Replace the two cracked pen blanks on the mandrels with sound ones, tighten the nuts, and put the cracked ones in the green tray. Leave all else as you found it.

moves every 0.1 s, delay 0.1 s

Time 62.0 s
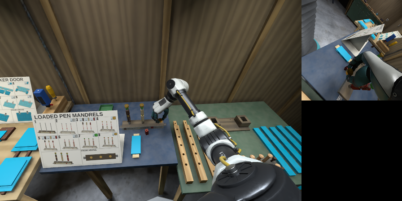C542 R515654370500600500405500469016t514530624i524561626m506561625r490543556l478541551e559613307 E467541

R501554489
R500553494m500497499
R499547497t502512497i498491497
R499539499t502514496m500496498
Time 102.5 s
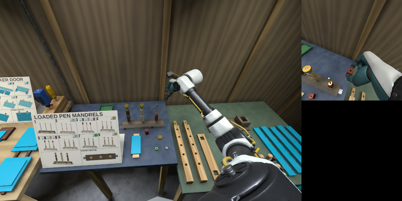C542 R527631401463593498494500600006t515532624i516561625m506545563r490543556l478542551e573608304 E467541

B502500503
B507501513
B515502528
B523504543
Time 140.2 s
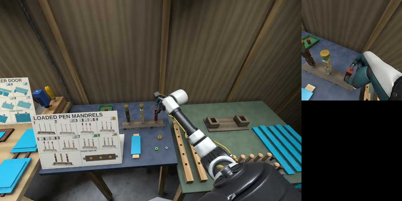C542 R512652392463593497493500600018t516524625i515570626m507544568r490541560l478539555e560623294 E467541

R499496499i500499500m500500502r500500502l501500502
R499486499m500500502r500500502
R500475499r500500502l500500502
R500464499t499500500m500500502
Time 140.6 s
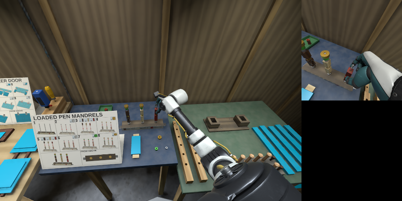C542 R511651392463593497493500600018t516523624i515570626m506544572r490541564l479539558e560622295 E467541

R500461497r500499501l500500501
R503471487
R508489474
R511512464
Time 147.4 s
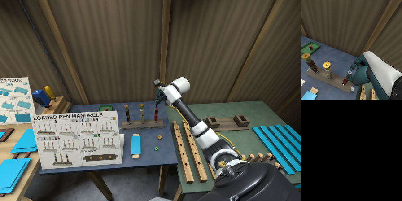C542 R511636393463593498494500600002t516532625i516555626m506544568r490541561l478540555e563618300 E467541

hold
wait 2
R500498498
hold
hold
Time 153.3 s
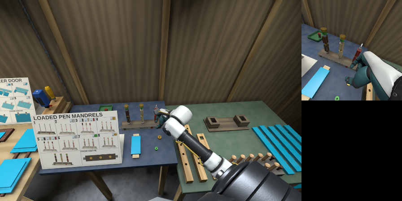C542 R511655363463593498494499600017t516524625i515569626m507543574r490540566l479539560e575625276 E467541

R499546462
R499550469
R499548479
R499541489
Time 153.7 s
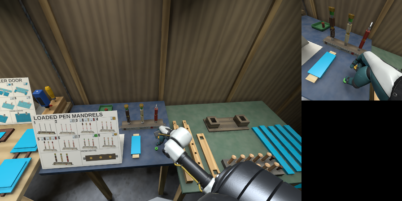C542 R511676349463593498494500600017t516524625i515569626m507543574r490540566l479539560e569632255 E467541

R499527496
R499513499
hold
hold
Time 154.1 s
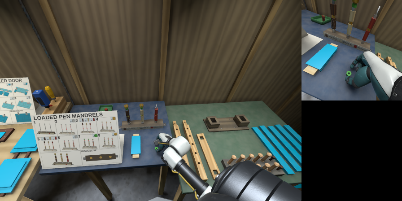C542 R511684348463593498493500600017t516524625i515569626m507543574r490540566l479539560e567633252 E467541

hold
hold
hold
R498499501
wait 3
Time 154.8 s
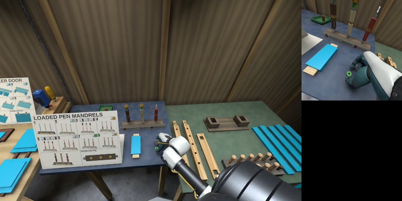C542 R511684348463593498494500600017t516524625i515569626m507543574r490540566l479539560e566633253 E467541

R500502500
R500506500
R499508499
R499508499
R499505500
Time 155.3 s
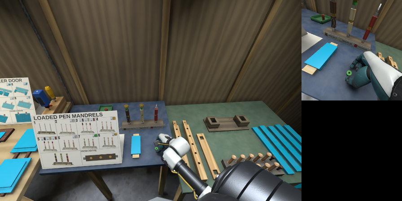C542 R511686348463593498493500600017t516524625i515569626m507543574r490540566l479539560e566634252 E467541

hold
hold
hold
Rt500506500i500495500
hold
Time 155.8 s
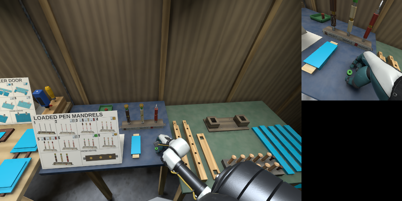C542 R511688348463593498494500600017t516524625i515569626m507543574r490540566l479539560e565634252 E467541

Rt499505500i500494500
Rt499505500i500494500
Ri500494500
Rt500505500i501494500
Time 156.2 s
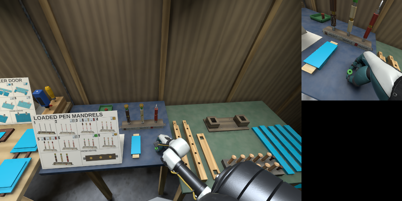C542 R511688348463593498494500600007t515531625i515562626m507544574r490540566l479539560e565634252 E467541

Rt501504499i501496499
Rt501507498i501494498m500500497r500500498l500500498
Rr500500497l501500497
Rt501509498i501492498m500500497r500500497
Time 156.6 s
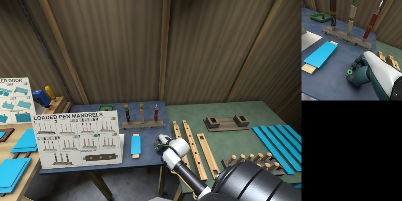C542 R511688348463593498494500600005t515532625i516560626m507544572r490540564l479539558e565634252 E467541

Rm500500497r500500497l501500497
hold
Rt500508498m500500497r500501498
R499498500m500500497r500501498l500501499
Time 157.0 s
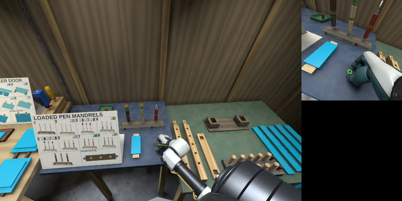C542 R511688348463593498494500600004t515533625i516560626m507544569r490540561l479539555e565634252 E467541

R499489500
R499477502
R499462511
R499454521
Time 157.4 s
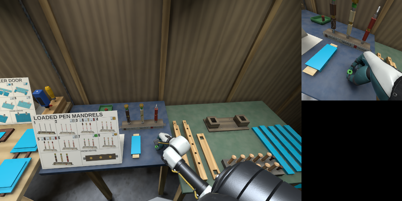C542 R511682349463593498494499600004t514533625i516560626m507544567r490541560l479540554e567633253 E467541

R499450531
R499452535t502507498r499501499l500500499
R498452539
R498454539
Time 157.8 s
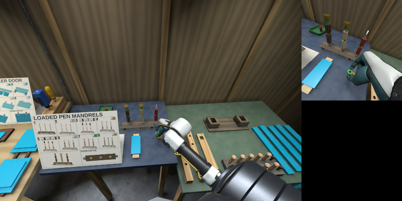C542 R511661362463593498494500600004t515533625i516560626m507544567r490541559l478540554e573628271 E467541

R499453540
R499454539
R499453540
R499455539
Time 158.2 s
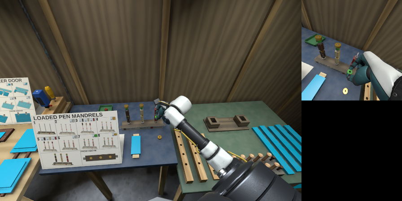C542 R511643378463593498493500600004t515532625i516560626m507544567r490542559l478540553e571621288 E467541

R499462539
R499473536
R499491524
R500506509
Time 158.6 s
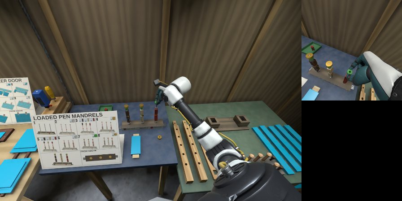C542 R511633392463593498493500600004t515532625i516560626m507544567r490542559l478540553e565617299 E467541

R500510500
hold
hold
hold
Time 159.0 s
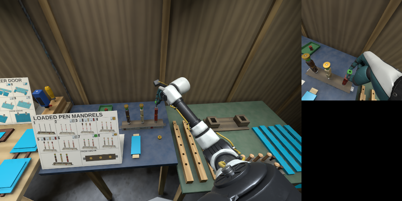C542 R511636393463593498494500600004t515532625i516560626m507544567r490542559l478540553e563618300 E467541

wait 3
R500498498
hold
R500498498
R499498498
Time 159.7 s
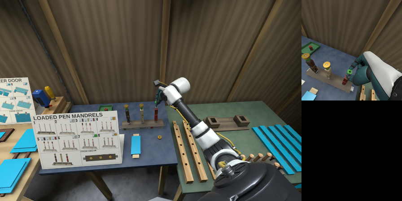C542 R511636393463593498494500600004t515532625i516560626m507544567r490542559l478540553e563618299 E467541

hold
hold
R499501499t503508498
R500503499
R500503499
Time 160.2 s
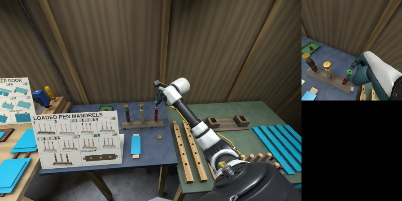C542 R511636392463593498494500600004t516532625i516560626m507544567r490542559l478540553e563618299 E467541

R500502499
R499501499
R499501499t500508498
R499500499
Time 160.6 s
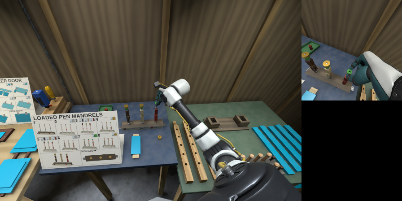C542 R511638392463593498494500600004t516532625i516560626m507544567r490542559l478540553e563619299 E467541

hold
hold
hold
R499502499
R499506498
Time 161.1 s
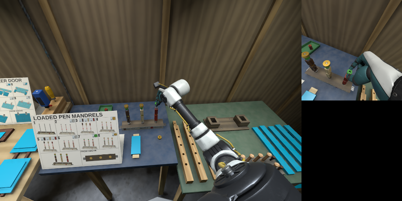C542 R511638392463593498494500600004t516532625i516560626m507544567r490542559l478540553e563619299 E467541

R499509498
R500509499
R500506499
hold
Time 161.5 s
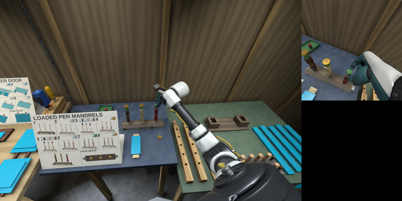C542 R511642392463593498494500600004t515533625i516560626m507544567r490542559l478540553e562620297 E467541

hold
hold
R499501499
R499503499
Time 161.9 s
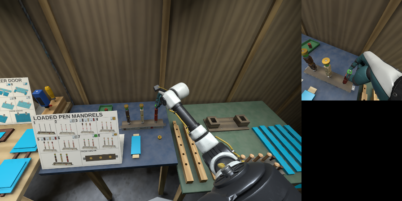C542 R511642392463593498494500600004t515533625i516560626m507544567r490542559l478540553e562620297 E467541

hold
hold
hold
Rt501505499i501493498
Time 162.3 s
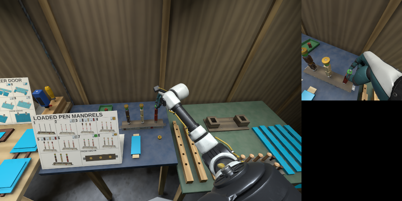C542 R511644392463593498494500600004t515532625i516560626m507544567r490542559l478540553e562620297 E467541

Rt500502500i500498500
Rt500499500i500501500
Rt500497500i500503500
Rt500495499i499505499
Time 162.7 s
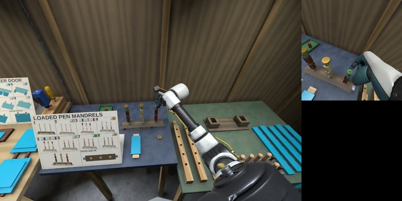C542 R511644392463593498494500600006t515531625i516561627m507544567r490542559l478540553e562620297 E467541

Rt500493499i499509499m500500502r500499503l500500502
Rt500496500i499506500r500499505l500500503
Rt500499500m500500502l500500503
R499497499i500499500m500500502r500499503
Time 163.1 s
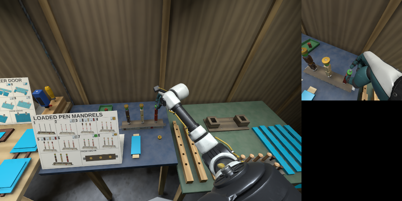C542 R511644392463593498494500600016t515525624i515569626m507544568r490541562l478540555e562620297 E467541

R499489499r500500502l500500502
R499480499m500500502r500500502
R500474499m499500502
R500475498m499500502l501500501
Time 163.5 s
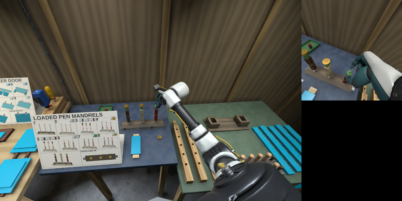C542 R511640392463593498494500600015t515526624i515568626m507544570r490540565l478540558e562619298 E467541

R500483498m500500502
R499492499m500500502l501499501
Rm500500502
Rm500500502
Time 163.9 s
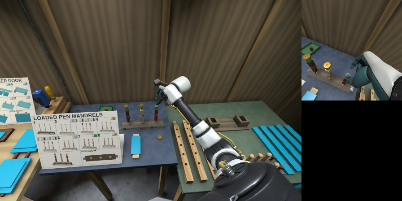C542 R511634392463593498494500600015t515526624i515568626m506543572r490540566l479540559e563617300 E467541

hold
Rt500499500i500502500
Rt500491502i501511502m499501512
Rt500478502i501523501m498510532
Rt500469499i504530499m498538546
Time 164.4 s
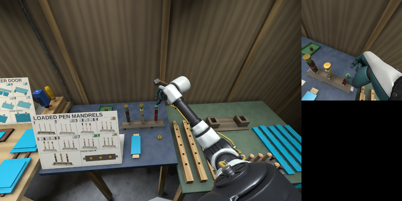C542 R511634392463593498494500600019t515523625i515572627m506543577r490540566l479539559e563617300 E467541

Rt500472497i508525497m500559536
Rm502547516
Rm502527502
hold
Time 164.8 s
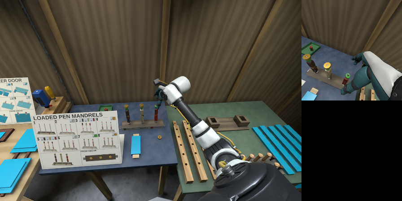C542 R511634392463593498494500600096t515490624i523604625m505597626r490540566l479539559e563617300 E467541

hold
hold
R499498498500499500500t500502501i500498501m500499500
R496501493500494499500t500516502i500488501m500489500
R492505487501488498500t500513502m500489500
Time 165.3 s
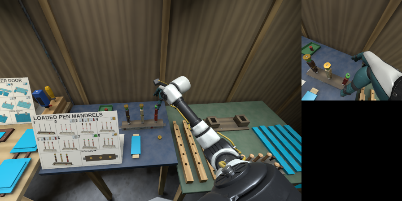C542 R511634392463593498493500600096t515488623i524604625m506606626r490540566l479539559e563617300 E467541

R489508483501484497500t500512500i500490499m500489499
R488508481502482496500i500491500m500489500
R489508481502480496500i500489500m500488500
R491510481502480496500t500504498i500488500m500488500
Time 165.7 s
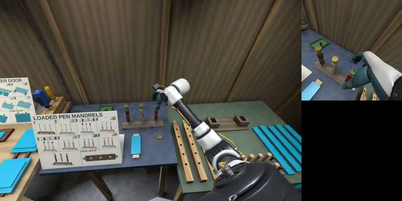C542 R507638386468594492471499596068t515505625i523587626m506588625r490540566l479539559e564618298 E467541

R494510482502480496500t500510500i500490500m500488500
R495510482502481497500t500512500i500490500m500488500
R498510483502481497500t500512500i500495500m500495500
R500512483502481497500t500510500i500496500m500496500
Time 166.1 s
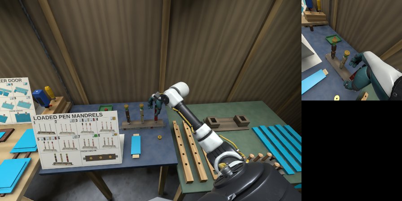C542 R505642380475596487449499586047t515513624i523575626m506575625r490540566l479539559e566618297 E467541

R504512484502481497500t500502500i500496500m500497500
R507512485503480497500t500502500i500498500m500498500
R511513486503480497500t500503499i500498499m500498499
R512514487503480497500t501509499i500496499m500496499r500500498l500500498
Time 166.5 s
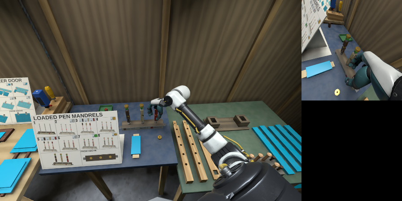C542 R507647373483597485428499569035t515520624i523569626m506570625r490540566l479539559e570617296 E467541

R512515489503481498500t500502500i500499500m500499500r501500500l501500500
R510517490503481498500i500502501m500502501r500500501l500500501
R509518492504481498500r500500501
R507519493504481499500i500502500
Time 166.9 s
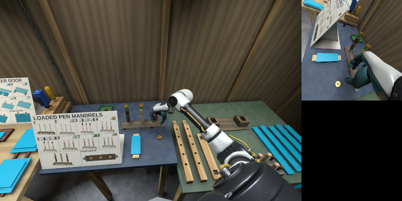C542 R512654369491599485412499548029t515525624i523568625m506569625r490540566l479539559e573615295 E467541

R505520494504480499500
R504521495504480499500
R503521496504481499500
R502522497504481499500
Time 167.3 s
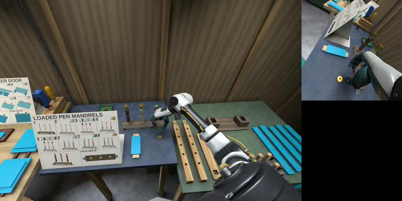C542 R515664367496599490402498519032t515524624i523570625m506571626r490540566l478539560e569617296 E467541

R501523497504481499500
R500524498504480499500
R499524498504481500500
R499523498505481500500
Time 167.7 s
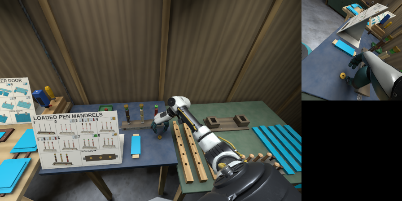C542 R516674366499600494400499492032t515524624i523570625m506571626r490540566l478539560e560620299 E467541

R500522498505482500500
R499519498504484499500
R499512499502489499500
hold
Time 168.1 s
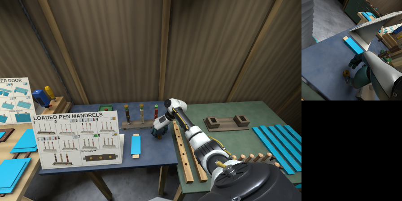C542 R516683366500600500405500470032t515524624i523570625m506571626r490540566l478539560e552620301 E467541

hold
hold
hold
hold
R500502498
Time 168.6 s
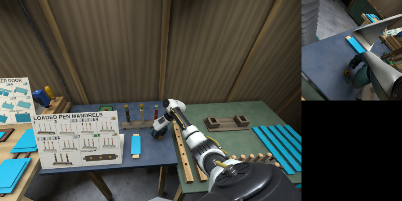C542 R516683366500600500405500467032t515524624i523570625m506571626r490540566l478539560e552620301 E467541

R500506498
R500510498
R500509499
hold
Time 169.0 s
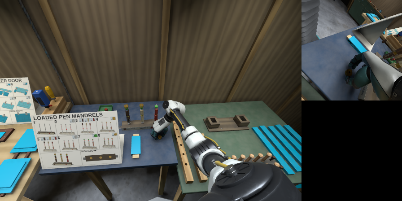C542 R516686366500600500405500468032t515524624i523570625m506571626r490540566l478539560e551620301 E467541

hold
R499498499
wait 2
Rt500505500i500495500m500495500
hold
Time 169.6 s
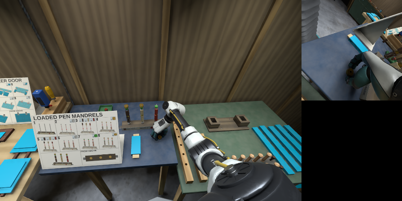C542 R516688366500600500405500468030t515525624i523569626m506569626r490540566l478539560e550621302 E467541

Ri500495500m500494500
Rt500504500i500495500m500494500
Ri500495500m500494500
Rt500499500i500499500m500494500
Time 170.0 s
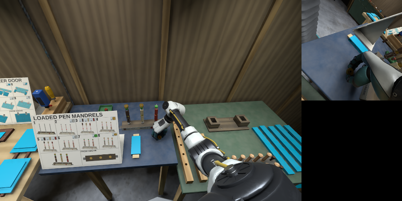C542 R516688366500600500405500468020t515529624i524564626m506563626r490540566l478539560e550620302 E467541

Rt500503499i500498499m500498499
Rt501509498i500497499m500498498r500500498l501500498
Rr500500497
Rt500507498r500500497l501500497
